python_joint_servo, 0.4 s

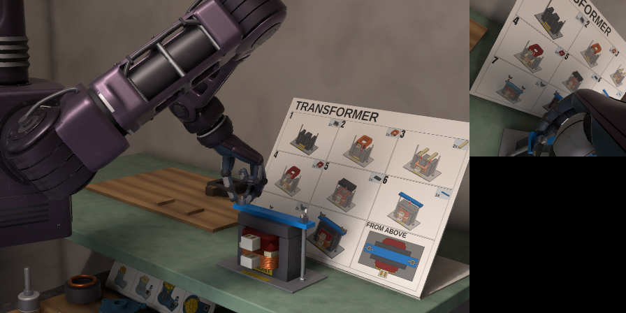R joints 128 13 -123 122 76 -69 122, 444 2 124, 0 0 -100, 98 -22 0, 16, tips 11 24 105, 20 52 105, 5 54 106, -8 34 55, -18 33 50. Torso joints 580. Base. Camera -156 -1007 454, 49 84 -22, 87 -50 1
arm.servo_j([2.235, 0.221, -2.151, 2.135, 1.325, -1.197, 2.137])
arm.gripper.move(0.016)
arm.move_thumb(0.011, 0.024, 0.105)
arm.move_index(0.020, 0.052, 0.105)
arm.move_middle(0.005, 0.054, 0.106)
arm.move_ring(-0.008, 0.034, 0.055)
arm.move_little(-0.018, 0.033, 0.050)
torso.move(0.580)
base.move(0.000, 0.000, 0.000)

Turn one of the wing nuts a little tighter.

arm.servo_j([2.235, 0.278, -2.153, 2.178, 1.252, -1.128, 2.023])
arm.gripper.move(0.000)
arm.move_thumb(0.024, 0.035, 0.102)
arm.move_middle(0.004, 0.044, 0.102)
